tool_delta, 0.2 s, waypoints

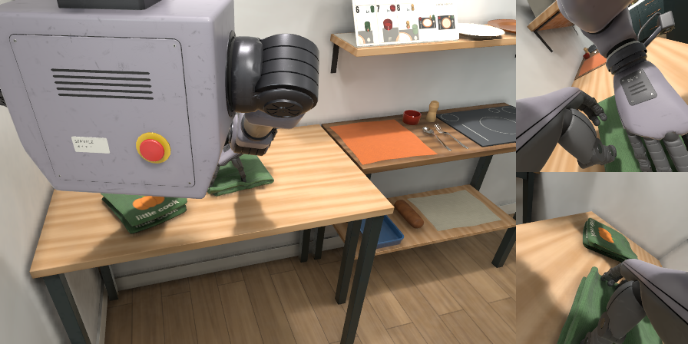R -100 732 1065, -1 100 -5, -97 -2 -22, 96, tips 16 -10 123, 26 106 124, 5 107 125, -16 107 122, -40 102 103. L -126 668 1164, 10 99 -6, -86 5 -50, 43, tips 15 -18 124, 23 -75 125, 5 -76 125, -13 -76 122, -34 -76 110. Base. Camera 756, 0 55 84, 100 -1 0

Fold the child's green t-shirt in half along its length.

R500500492500500500500t500502500i500500500m500500500l500498501 L500499501500501500501t500500500i500500500m500499500r500500500l500499500 B500500500
